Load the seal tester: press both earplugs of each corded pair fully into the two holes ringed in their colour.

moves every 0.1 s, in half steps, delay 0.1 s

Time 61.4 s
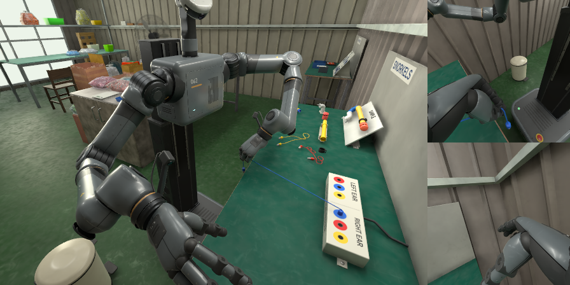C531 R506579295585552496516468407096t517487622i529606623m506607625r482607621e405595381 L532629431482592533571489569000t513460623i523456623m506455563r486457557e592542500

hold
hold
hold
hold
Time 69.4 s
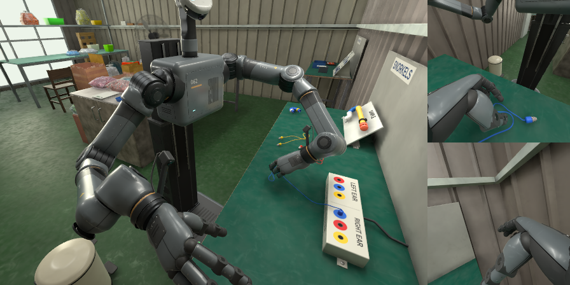C531 R506579295585552496516468407096t517487622i529606623m506607625r482607621e405596380 L567625412494582558593484533013t517475623i525433625m506456575r487460566e584550468

L525488543507498500500
L527510547505498501500
L523528540504496500500
L516536528
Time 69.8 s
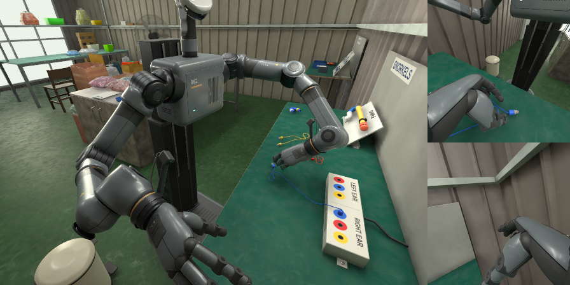C531 R506579295585552496516467407096t517487622i529606623m506607625r482607621e405596380 L573626422492579561592483534013t517475623i525433625m506456575r487460566e587549474

L510528517e501510506
L506516510e501504502
L502508503e500500496
hold
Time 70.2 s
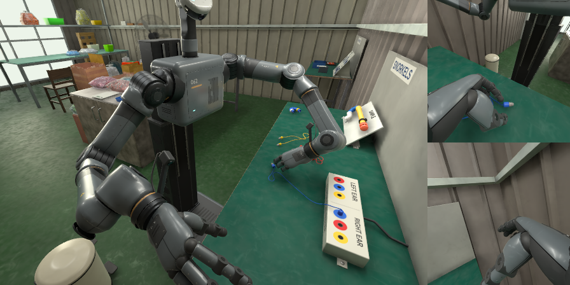C531 R506579295585552496516467407096t517487622i529606623m506607625r482607621e405596380 L574631424492579561592482534013t517475623i525433625m506456575r487460566e587550475

L500500500500498500500
hold
hold
hold
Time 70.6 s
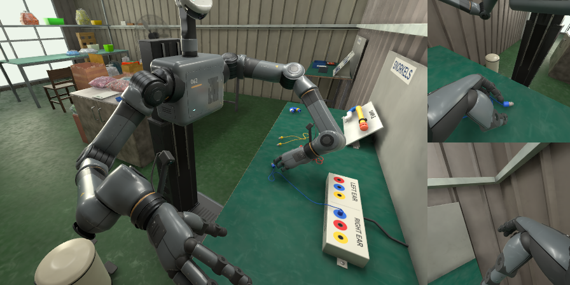C531 R506579295585552496516468407096t517487622i529606623m506607625r482607621e405595381 L574631424492579561592482535013t517475623i525433625m506456575r487460566e587550475

hold
hold
hold
hold
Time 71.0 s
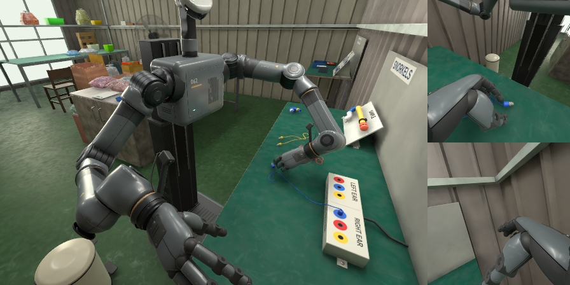C531 R506579295585552496516468407096t517487622i529606623m506607625r482607621e405595381 L574631424492579561592482535013t517475623i525433625m506456575r487460566e587550475

hold
hold
hold
L493504504
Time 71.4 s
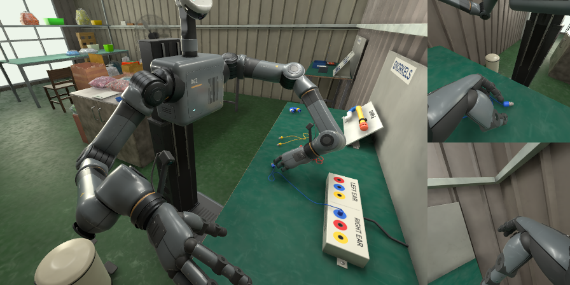C531 R506579295585552496516467407096t517487622i529606623m506607625r482607621e405595381 L574631424492579561592482535013t517475623i525433625m506456575r487460566e587550475

L483510507
L476516511501500502500
L475520512
L480524509
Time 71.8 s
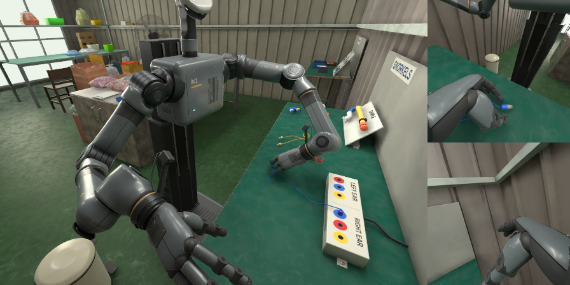C531 R506579295585552496516467407096t517487622i529606623m506607625r482607621e405595381 L570634427491578562592483535013t517475623i525433625m506456575r487460566e587551477

L490524506
L497520502
L500514500
hold
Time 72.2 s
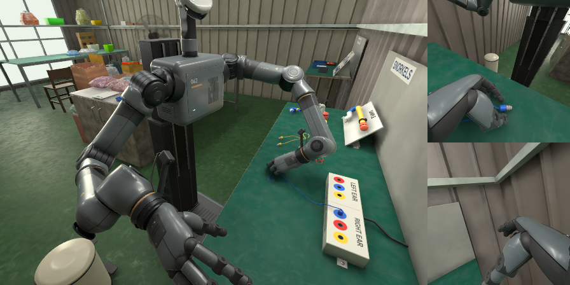C531 R506579295585552496516467407096t517487622i529606623m506607625r482607621e405595381 L568638427491578562592483535013t517475623i525434625m506456575r487460566e587554476

hold
hold
Lt500497500i500502500
Lt500495500i499504500
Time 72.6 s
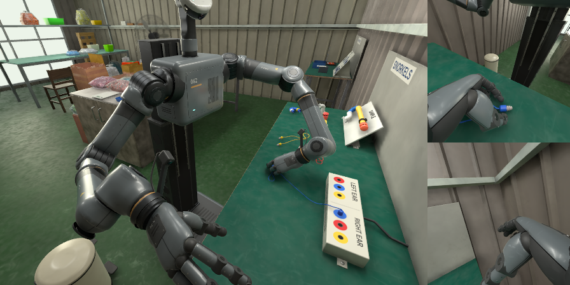C531 R506579296585552496516467407096t517487622i529606623m506607625r482607621e405595381 L568638427491578562592483535012t517474623i525434625m506456575r487460566e587554476

L503502501
Lt500496500i499505500
Lt500496500i499505500
Lt500496500i499505500
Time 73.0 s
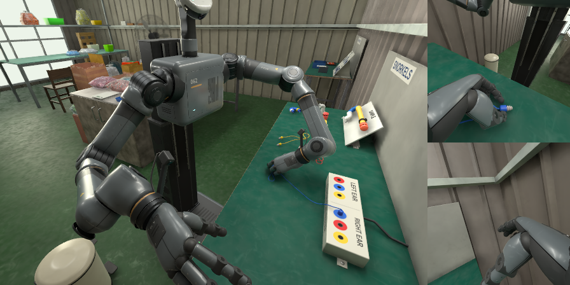C531 R506579295585552496516468407096t517487622i529606623m506607625r482607621e405595381 L568638427491578562592483535005t517469623i525438625m506456575r487460566e587554476

Lt500496500i499506500
L501500502t500496500i499506500
Lt500500499i500504500
Lt501496499i500505498
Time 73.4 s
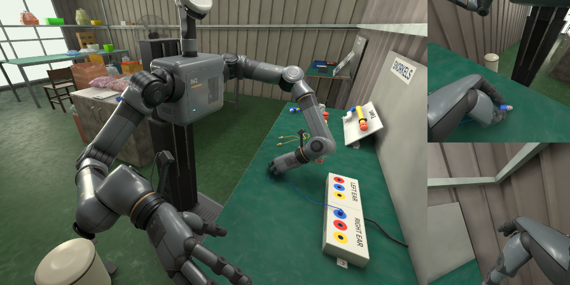C531 R506579295585552496516468407096t517487622i529606623m506607625r482607621e405595381 L568638427491578562592483535001t517467624i524442626m506456575r487460566e587553476

L501502502t501492497i499508496m500500497r500500497
Lt501490497i499508496
Lt501494498i500505498m500500497r500500497
Lt501495499i500504499m500500497r500500497
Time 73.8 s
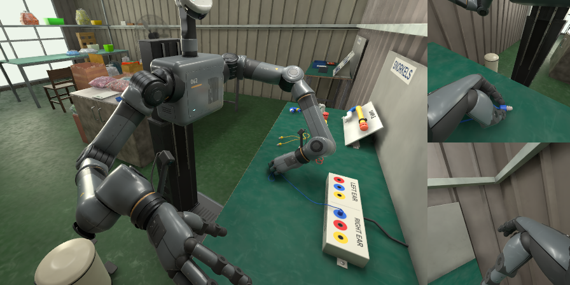C531 R506579295585552496516467407096t517487622i529606623m506607625r482607621e405595381 L568638427491578562592483535000t516466623i524443625m506456572r487460564e587553476

Lt501494499i499506498m500500497r500500497
L500502500t501496499i500504498m500500497
Lm500500497r500499498
Lt501495499i500505498
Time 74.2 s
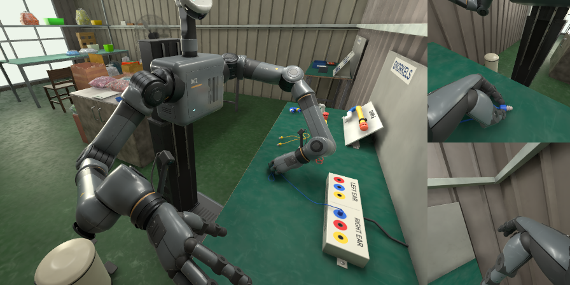C531 R506579295585552496516467407096t517487622i529606623m506607625r482607621e405595381 L568638427491578562592483535001t517466623i524442625m506456568r487459561e587554476

Lt501494498i499507498m500500498r500499498
Lt501493498i499508498m500500498r500499498
Lt501491498i499509497m500500498r500499498
Li499509497m500499498r500499498
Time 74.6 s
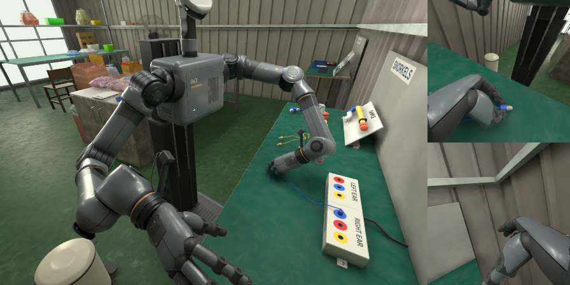C531 R506579295585552496516467407096t517487622i529606623m506607625r482607621e405595381 L568638427491578562592483535000t517466623i524443625m506456566r487458558e587554476

Lt501490497i499510496m500499498
L500500500
L500494500497500499500r500500499
L500486500494498497500
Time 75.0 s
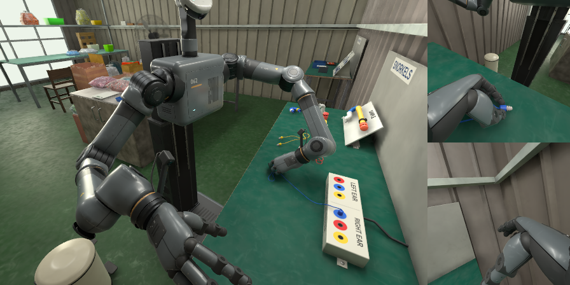C531 R506579295585552496516468407096t517487622i529606623m506607625r482607621e405595381 L568638427491579561592483535000t515466623i524444625m506455564r486457557e587553477

L502476499489498493500t503493499i500506498
L505466497484496488500t503496499i500503499m500500501r500500501
L508460493479494484500m500501502r500501502
L511458487476494482500m500501503r500501503
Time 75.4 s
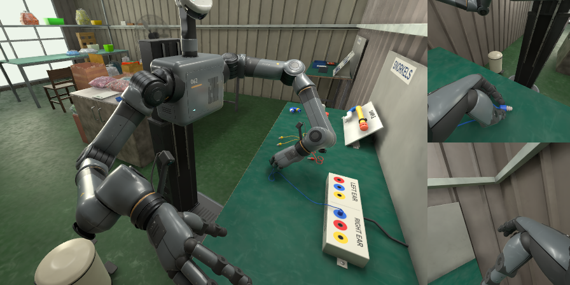C531 R506579295585552496516467407096t517487622i529606623m506607625r482607621e405595381 L569631426497586551589479541001t517466623i524442625m506455565r486458557e590545484

L517462481473496481500t501496499
L522466474473496481500
L526472469473496481500
L530476464471496482500
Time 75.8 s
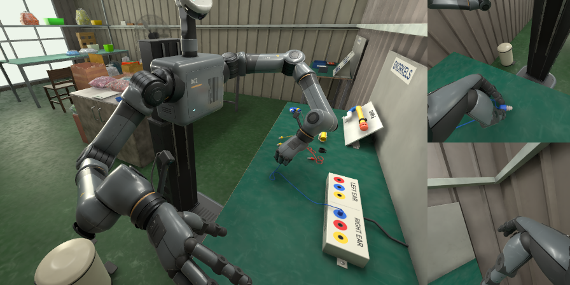C531 R506579295585552496516467407096t517487622i529606623m506607625r482607621e405595381 L574624420509594532584476548001t517466623i524442625m506456567r487458559e591538491

L535478461471498482500
L537476460470498485500
L535478461469498486500
L535478461468498489500
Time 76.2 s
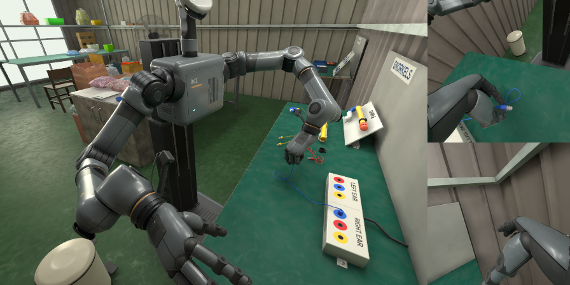C531 R506579295585552496516468407096t517487622i529606623m506607625r482607621e405595381 L582619410520597510580478555001t517466623i524442625m506456567r487458559e591536496

L537478460466498490500
L537480460467498491500
L535484464466498494500t501495499i499506498
L537484467465498495500t501496499i499505498
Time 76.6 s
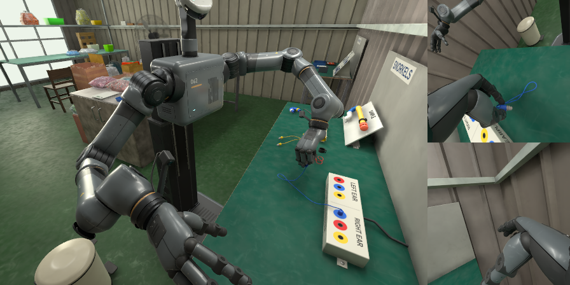C531 R506579295585552496516468407096t517487622i529606623m506607625r482607621e405595381 L591615400526596486578488561001t516466623i524442625m506456567r487458559e591539501

L536490474466498497500t501495499i499506498
L536496479465496499500t502493498
L537502483465496499500t502492498i500507498m500500498r500500499
L535506489466494501500t502491498i499508497r500499498
